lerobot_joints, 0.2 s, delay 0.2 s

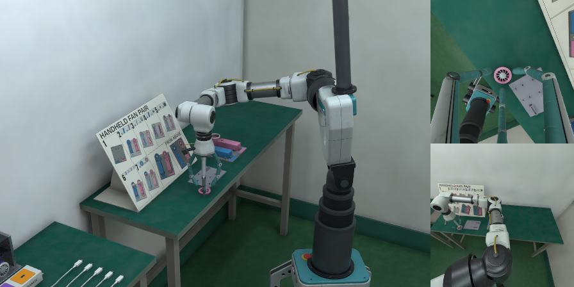R joints 86 22 -78 91 -101 98 -20, 532 24 31, 0 0 -100, -4 -100 0, 56, tips 0 -35 199, 30 17 200, -30 17 200. Torso joints 242. Base. Camera 551 1823 1097, -3 -90 -44, -100 3 0
{"j1.pos": 86.5, "j2.pos": 21.7, "j3.pos": -77.8, "j4.pos": 91.2, "j5.pos": -100.9, "j6.pos": 97.7, "j7.pos": -20.0, "grip.pos": 32, "thumb_x.pos": 0.0, "thumb_y.pos": -34.6, "thumb_z.pos": 199.5, "index_x.pos": 30.0, "index_y.pos": 17.2, "index_z.pos": 199.6, "middle_x.pos": -30.0, "middle_y.pos": 17.1, "middle_z.pos": 199.8, "t1.pos": 242.0, "forward.pos": 0.0, "left.pos": 0.0, "turn_left.pos": 0.0}

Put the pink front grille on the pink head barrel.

{"j1.pos": 85.1, "j2.pos": 22.0, "j3.pos": -78.7, "j4.pos": 91.2, "j5.pos": -102.1, "j6.pos": 96.3, "j7.pos": -20.4, "grip.pos": 33, "thumb_x.pos": 0.0, "thumb_y.pos": -34.6, "thumb_z.pos": 199.5, "index_x.pos": 30.5, "index_y.pos": 17.3, "index_z.pos": 200.2, "middle_x.pos": -30.8, "middle_y.pos": 17.2, "middle_z.pos": 200.5, "t1.pos": 241.9, "forward.pos": -0.2, "left.pos": 0.0, "turn_left.pos": 0.0}
